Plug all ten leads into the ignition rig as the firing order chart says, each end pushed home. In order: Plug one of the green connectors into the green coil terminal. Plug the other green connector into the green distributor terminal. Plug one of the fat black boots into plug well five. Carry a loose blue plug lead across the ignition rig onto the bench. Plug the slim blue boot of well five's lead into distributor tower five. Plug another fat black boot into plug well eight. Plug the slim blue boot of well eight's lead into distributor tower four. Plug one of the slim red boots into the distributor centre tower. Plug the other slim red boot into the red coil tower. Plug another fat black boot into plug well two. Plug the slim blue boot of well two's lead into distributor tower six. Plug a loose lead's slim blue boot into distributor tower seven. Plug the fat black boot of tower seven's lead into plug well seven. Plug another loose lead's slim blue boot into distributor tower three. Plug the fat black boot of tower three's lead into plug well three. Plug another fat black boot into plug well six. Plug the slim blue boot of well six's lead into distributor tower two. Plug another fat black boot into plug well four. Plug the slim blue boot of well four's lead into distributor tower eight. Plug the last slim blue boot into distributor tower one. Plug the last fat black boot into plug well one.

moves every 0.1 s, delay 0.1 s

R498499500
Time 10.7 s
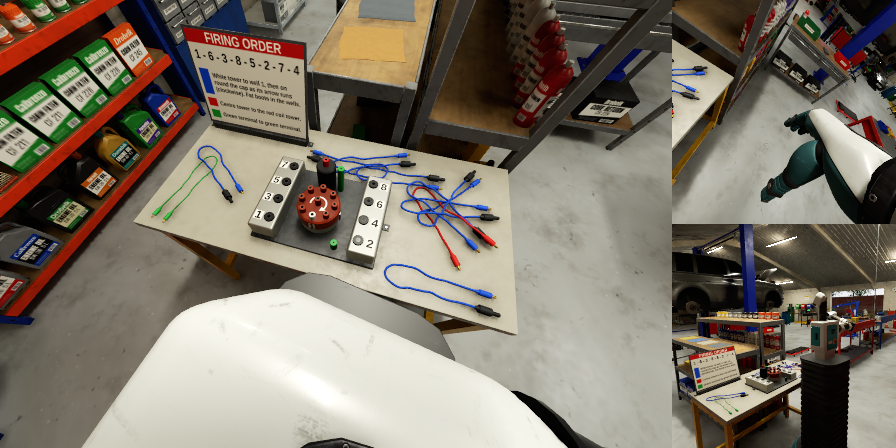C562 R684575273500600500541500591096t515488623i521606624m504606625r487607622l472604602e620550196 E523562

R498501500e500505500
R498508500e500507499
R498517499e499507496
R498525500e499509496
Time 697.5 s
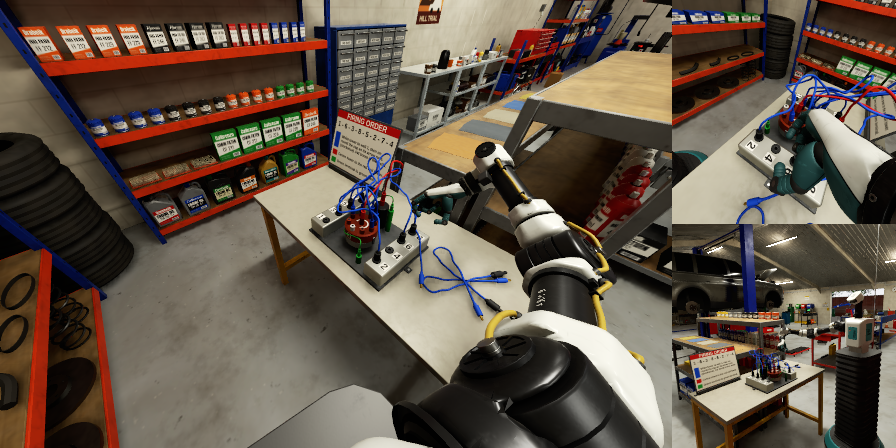C542 R576621382471589466417494555018t516523607i517570607m506543573r490540565l478539558e594577310 E470542

R537532474504493501500t500497500i500499500m500500501r500500501
R530538476506494498500t501507498i502490497m500500498r500500498l500500499
R520543480507494495500t501500500i500501500m500499500r500500501l501500500
R503547490509494490500m500500501r500500501
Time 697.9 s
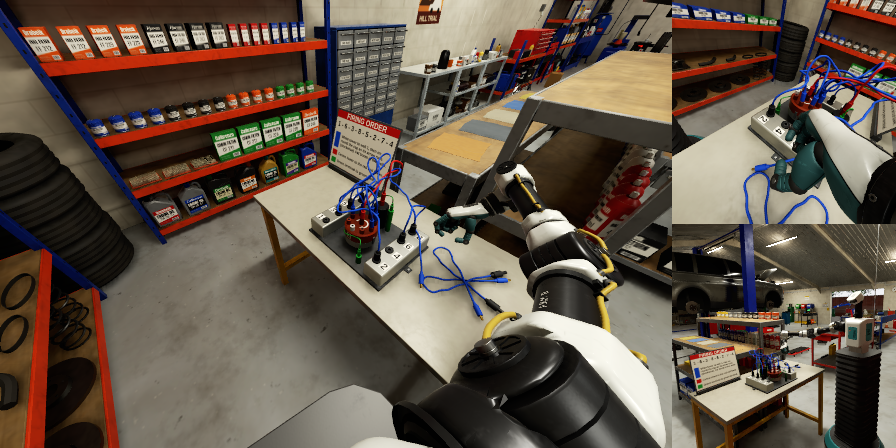C542 R591635373474592469412491547013t517526605i518565606m506544573r490540565l478539559e596579307 E470542

R486547500510494488500i499506502l500500501
R472546505510495489500
R468543506509496492500
R474535504506498495500
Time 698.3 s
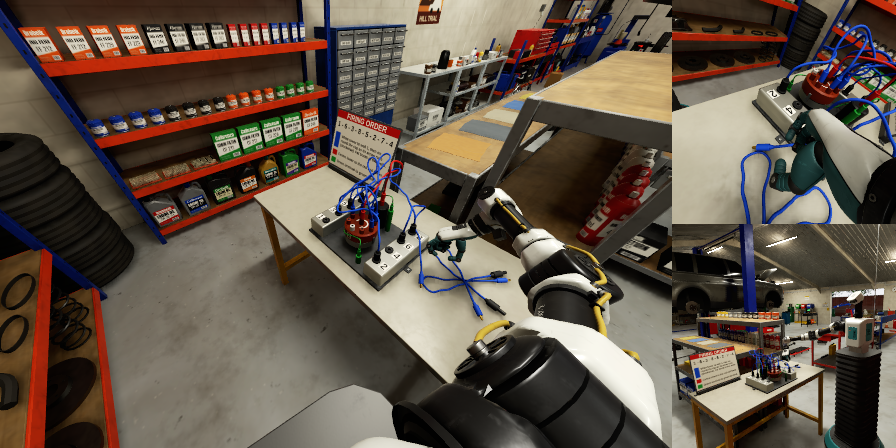C542 R586656374490597480408498539019t517523606i517570607m506544574r490540566l479539560e594588303 E470542

R485525501503499497500
R493512499
hold
R499498499
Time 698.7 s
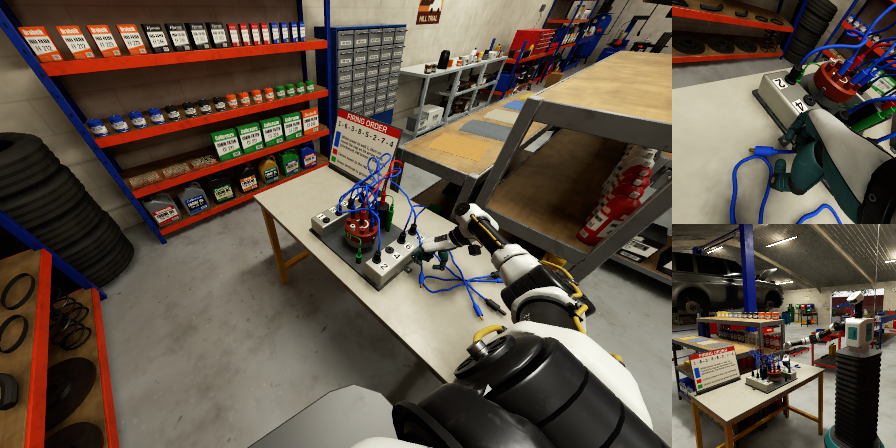C542 R581665375493598483407500537019t517523606i517570607m506544575r490540566l479539560e591593303 E470542

hold
hold
R496501497504497496500t500501500i500498500
R493504495508493492500t500505499i501495498m500500498r500500498l500500498
R491507493511491490500t500502500i500498500m500500499r500500499l501500500
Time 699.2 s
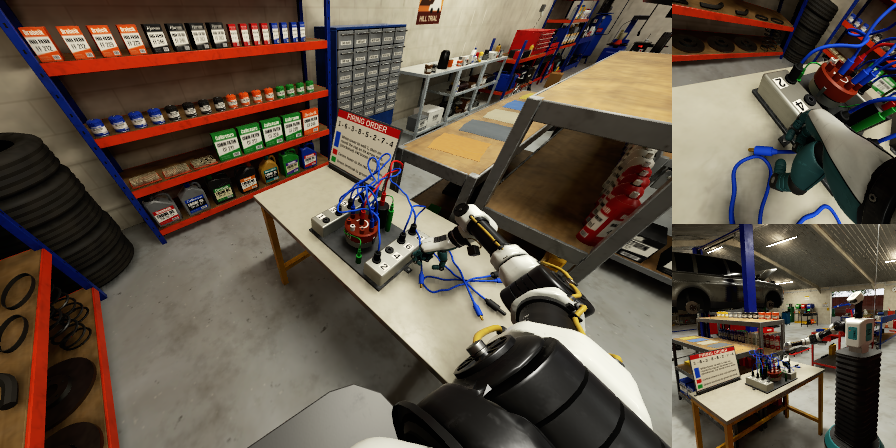C542 R580666375497599487406502535018t517523606i517569607m506544575r490540566l478539560e594593300 E470542

R491509493511491490500t500506499i501495499m500500497r500500498l501500498
R493516493509492492500t499499501i499502501m500500501r500500501l500500501
R497522495506495494500t500498501
R500522498503498497500l500500501
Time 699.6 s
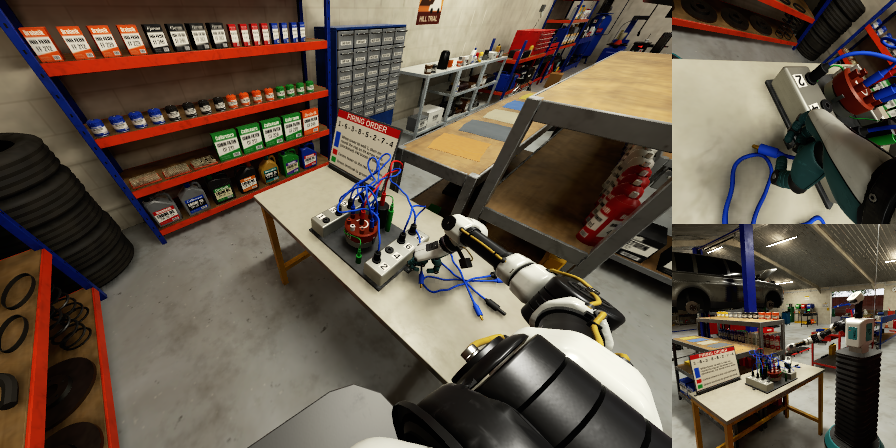C542 R578672374511599500404511524013t517527606i517567607m506543573r490540565l479539559e596595295 E470542

R500516500501499499500
R500508500
hold
hold
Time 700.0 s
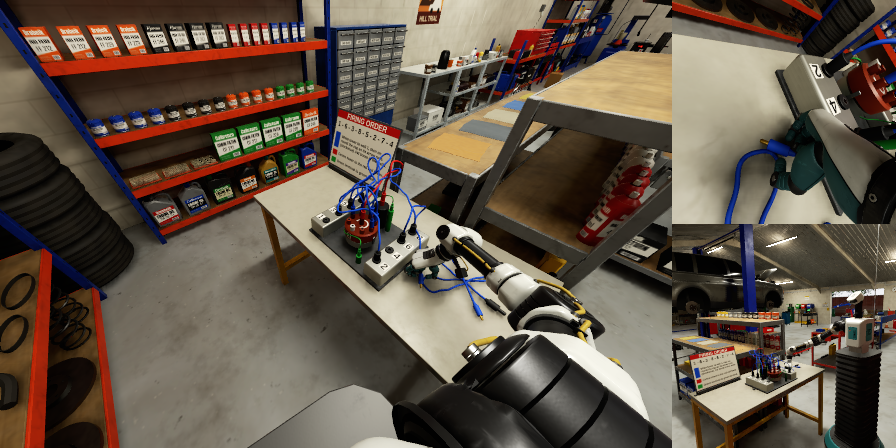C542 R578678374512599502403512523016t517525607i517569607m506544574r490540566l479539559e593599295 E470542

Rt500505500i500495500
hold
R499498499
Rt500502500i500495500
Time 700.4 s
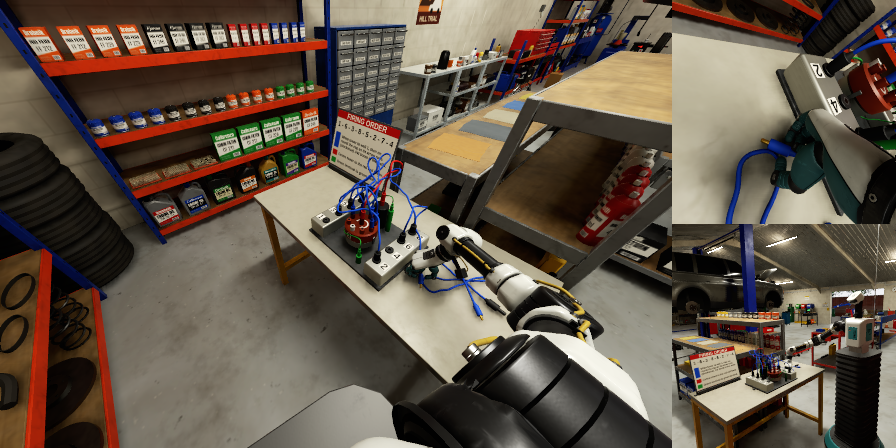C542 R578678374513599502403512523010t517529607i517565608m506543574r490540566l479539559e593599295 E470542

Rt500501500
Rt500502500i500495500
Rt500503500i500495500
Rt500504500i500495500
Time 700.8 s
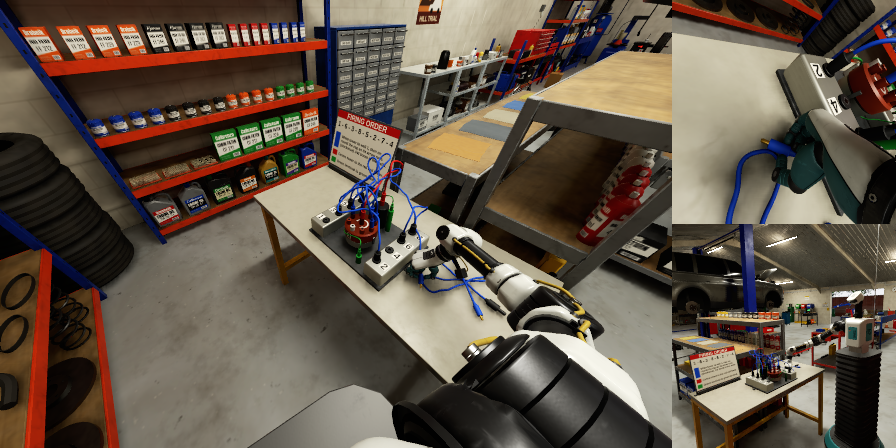C542 R578678374513599502403512523006t517531607i518561608m506543574r490540566l479539559e593599295 E470542

Rt501504498i501495498
Rt502513493i503487492m500500497r500501498l500500498
Rt503521487i505480485r500500497
Rt503524485i505477484m500500497l501500497
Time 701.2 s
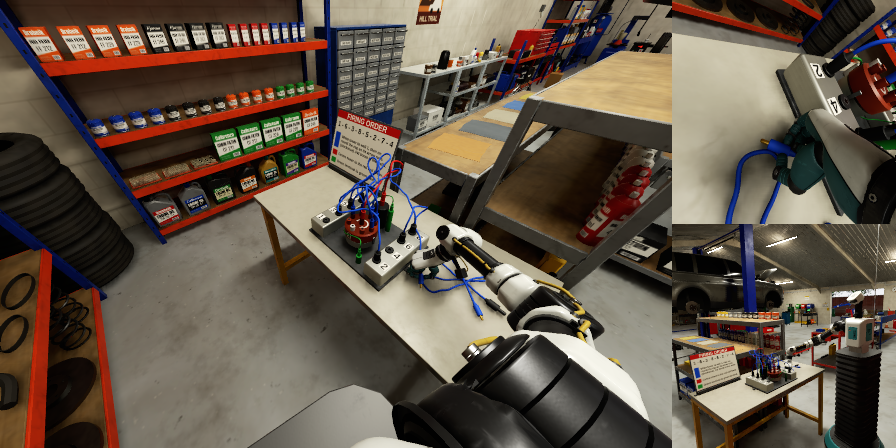C542 R578678374513599502403512523003t518533606i520559608m506544573r490541565l479539558e593599295 E470542

Ri504477484m500500497r500500497
Rm500500497r500500497l501501497
Rt503523485m500500497
Rm500500497r500500497l500500498
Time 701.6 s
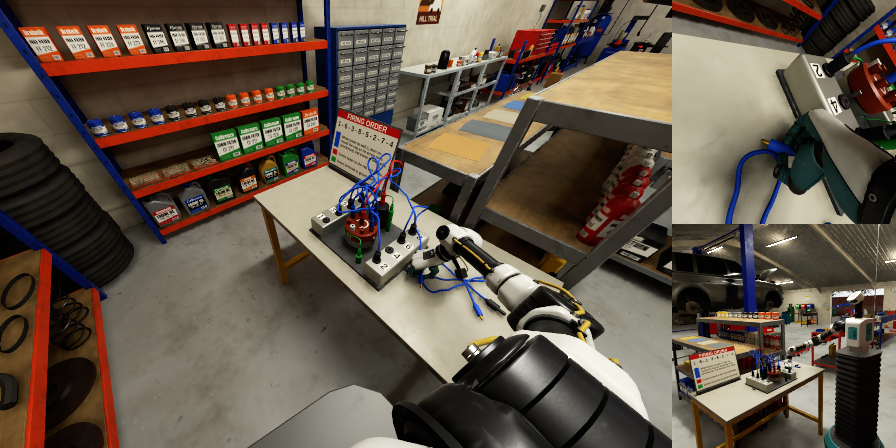C542 R578678374513599502403512523002t517534606i518559608m506544569r490540561l479540555e593599295 E470542

Rm500500497l500500498
hold
Rm500500497r500501497l500501498
hold
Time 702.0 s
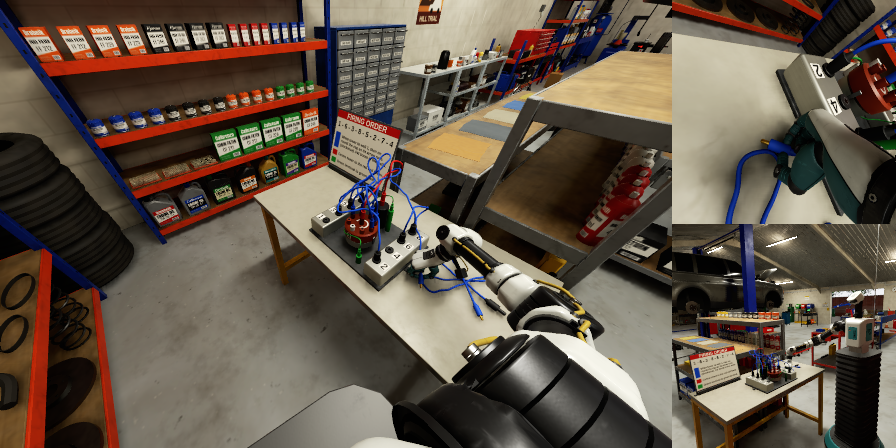C542 R578678374513599502403512523002t517534606i518559608m506544565r490540559l479540553e593599295 E470542

hold
Rm500501499r499501499l500501499
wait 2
Rr500502499
hold
R499499500
hold
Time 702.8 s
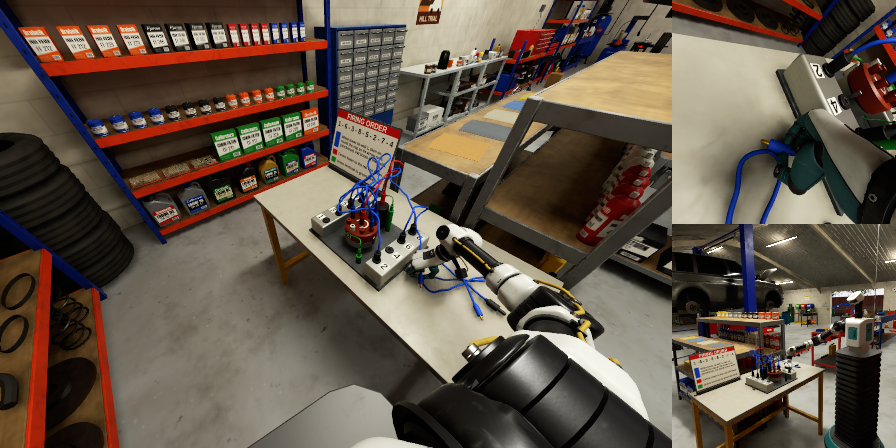C542 R578678374513599502403512523002t517534606i518559608m506545563r490543556l478542551e593599295 E470542

hold
hold
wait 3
R495492493500499495500
R489486486500497491500
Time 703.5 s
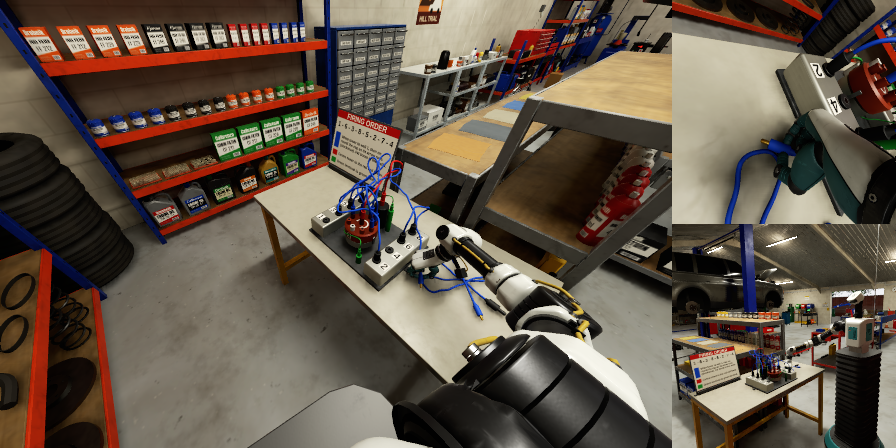C542 R578678374513599502403512523002t517534606i518559608m506545563r490543556l478542551e594598295 E470542

R478483475501495489500
R468484468502494488500
R460487463504493488500
R456489463505493489500
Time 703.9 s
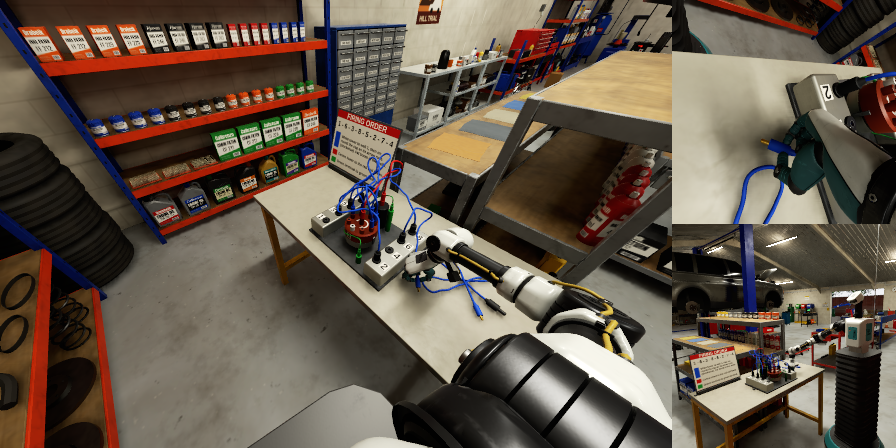C542 R569672364529596505405528517002t517534606i518559608m506545563r490543556l478542551e602591288 E470542

R454488466508494493500
R453484470511496497500
R453479478513498500500
R454474488514500501500
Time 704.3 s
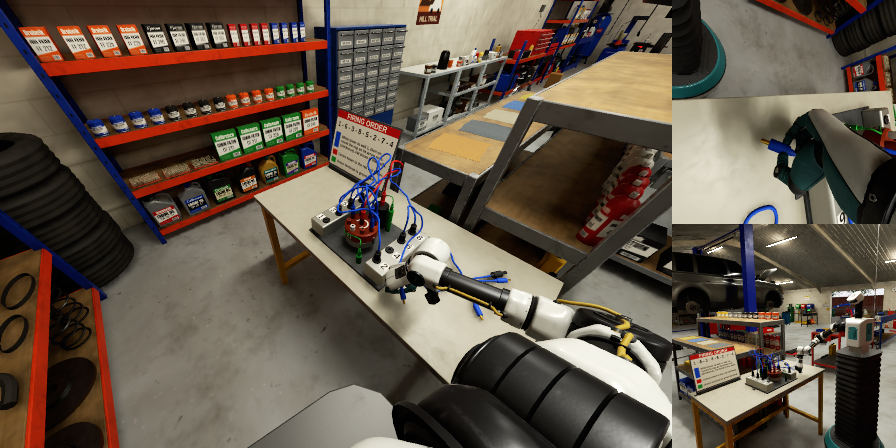C542 R551666352536591520407534514002t517534606i518559608m506545563r490543556l478542551e603597279 E470542

R459471500516503501500
R465471509517505501500
R469471516518507500500
R471471520518508499500
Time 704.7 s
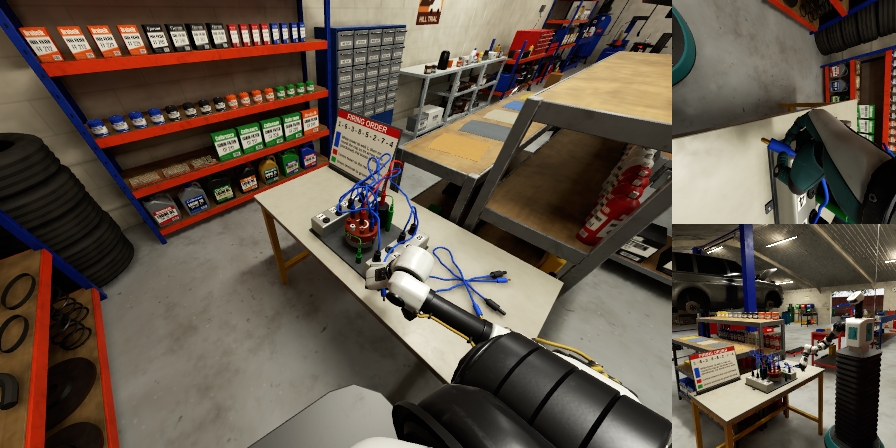C542 R536655354536585538408528526002t518534606i518559608m506545563r490543556l478542551e586617270 E470542

R470469524518507499500
R469467527517506498500
R468469531515506499500
R466472534514505500500
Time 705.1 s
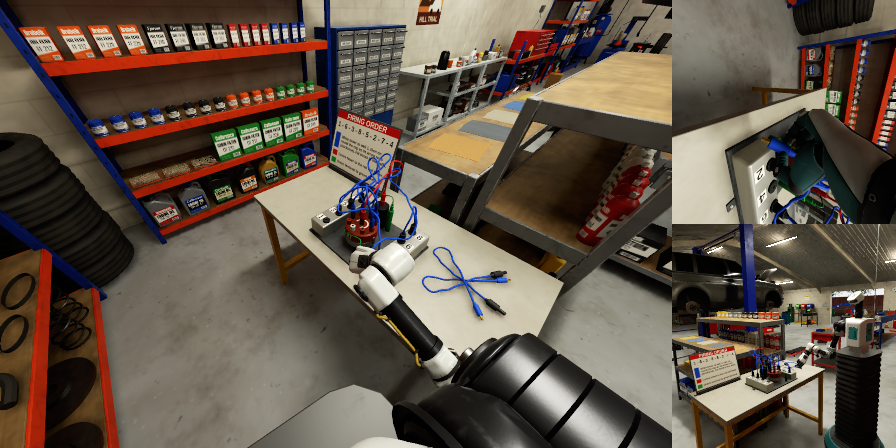C542 R525642364542574552411521541002t518534606i518559608m506545563r490543556l478542551e555633269 E470542

R466477537513503504500
R466481539511501507500
R469486542511501508500
R474491545512502506500
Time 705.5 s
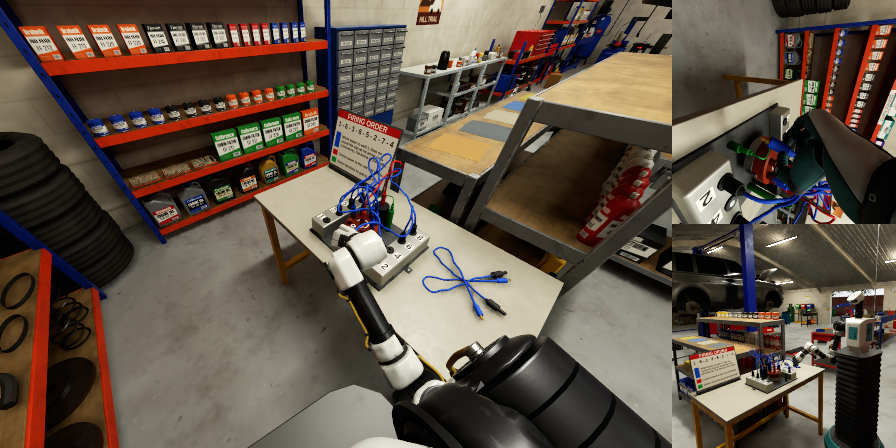C542 R512633380540568562413508548002t518534606i518559608m506545563r490543556l478542551e537634277 E470542

R482496545513505501500
R490499545514509495500
R497501544514510492500
R503502545514510491500
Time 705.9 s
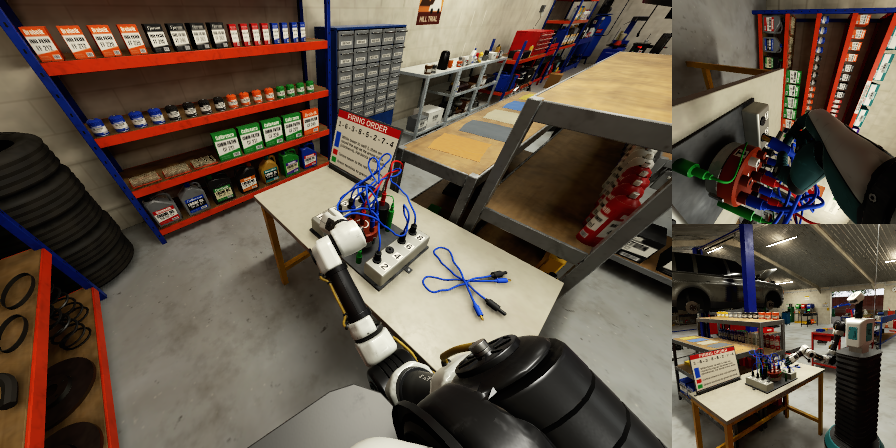C542 R507632399547556568418500557002t519534606i518559608m506545563r490543556l478542551e527630285 E470542

R513502546512509491500
R522502546511508492500
R525502539508505494500
R521504526
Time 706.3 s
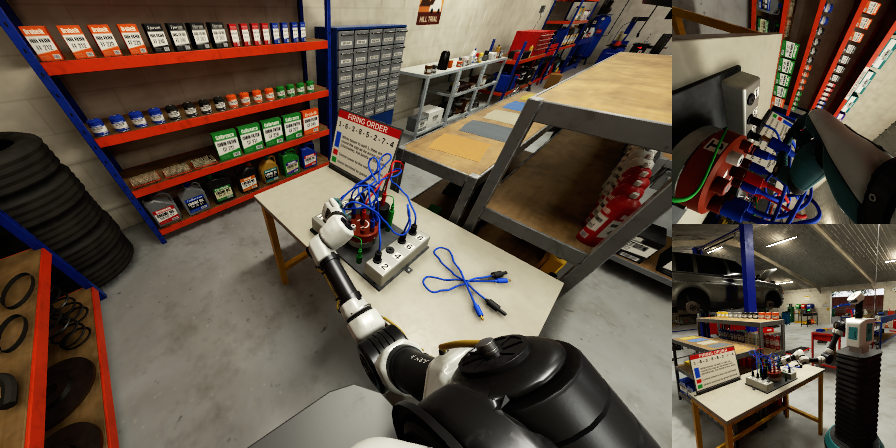C542 R513632417561539568426499567002t519534606i518559608m506545563r490543556l478542551e528625297 E470542

R513502513
R506499504
hold
R500498499
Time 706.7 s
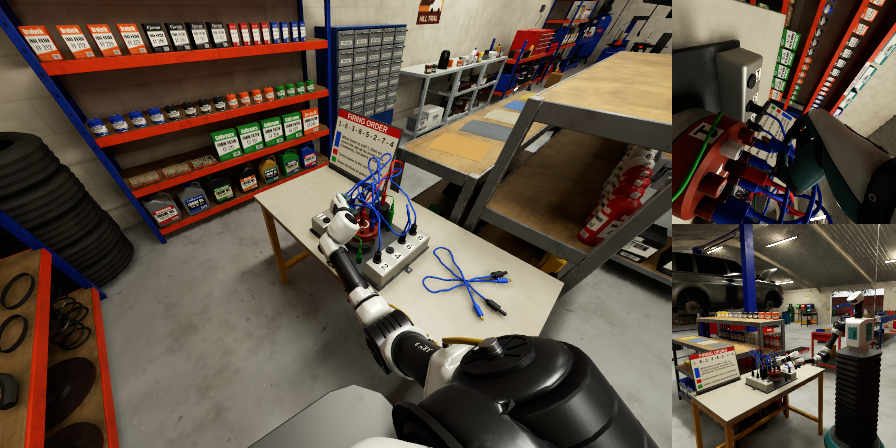C542 R518633422562537569426499567002t519534606i518559608m506545563r490543556l478542551e530624299 E470542

hold
hold
hold
hold
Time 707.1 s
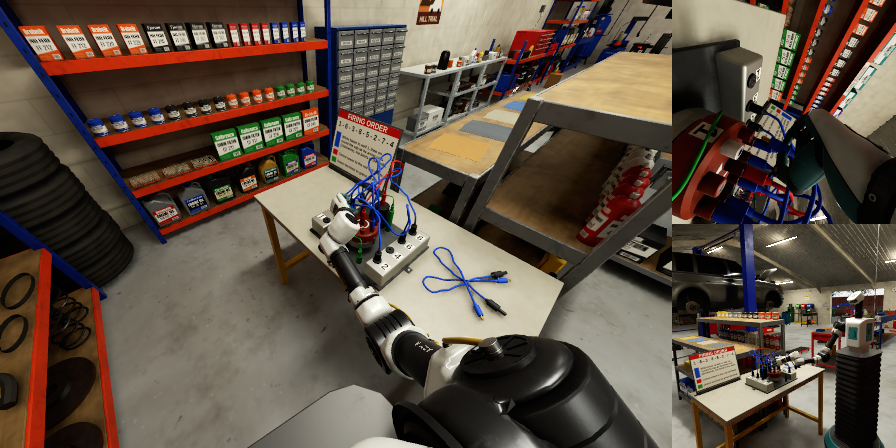C542 R518634422562537569426499567002t519535606i518559608m506545563r490543556l478542551e530624299 E470542

hold
Rt501522486i506477482
hold
hold
hold
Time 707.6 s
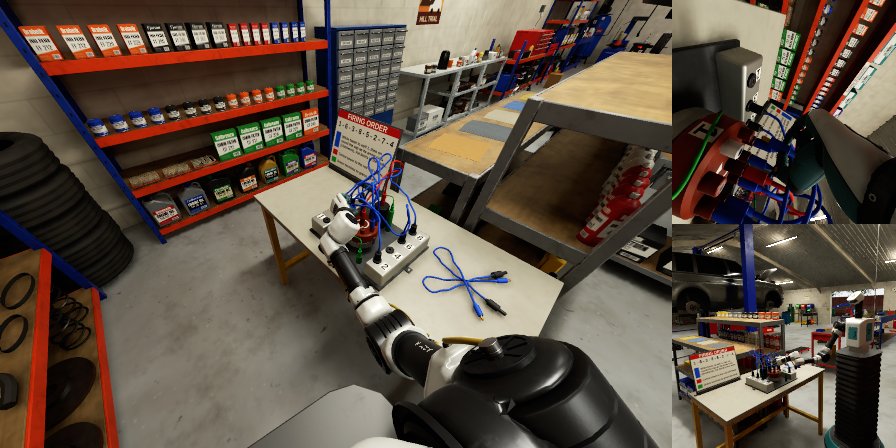C542 R518633422562537569426499567002t519534606i518559608m506545563r490543556l478542551e530624299 E470542

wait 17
Rt500522486i506476481
hold
hold
hold
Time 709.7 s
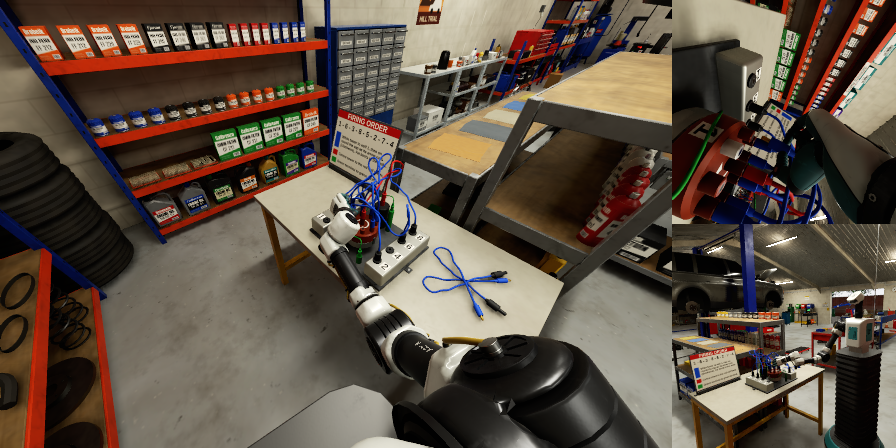C542 R518633422562537569426499567002t519534606i518559608m506545563r490543556l478542551e530624299 E470542

hold
hold
hold
hold
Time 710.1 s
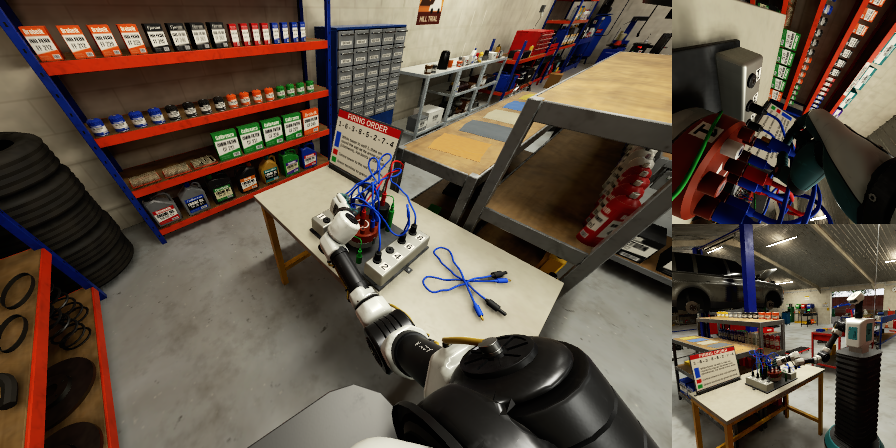C542 R518634422562537569426499567002t518534606i518559608m506545563r490543556l478542551e530624299 E470542

hold
hold
hold
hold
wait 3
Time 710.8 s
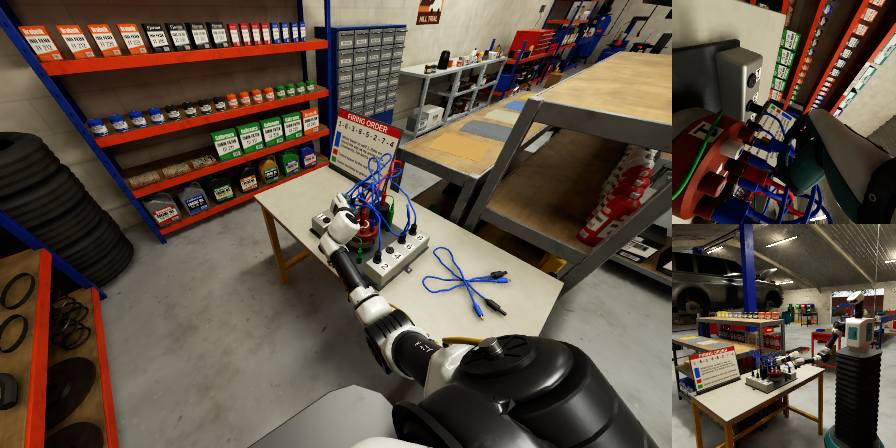C542 R518634422562537569426499567002t518534606i518559608m506545563r490543556l478542551e530624299 E470542

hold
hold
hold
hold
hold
